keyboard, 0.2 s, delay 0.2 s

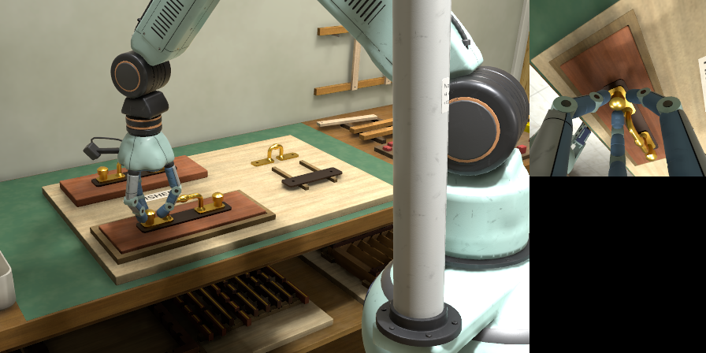R -195 506 1009, 0 100 0, 40 0 92, 25, tips 0 -20 147, 18 10 147, -18 10 146. Base. Camera 575, 1 40 92, 100 -2 0

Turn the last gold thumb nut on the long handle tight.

> x21 thumb 0 5 -4 index -8 -4 -6 middle 8 -5 -5
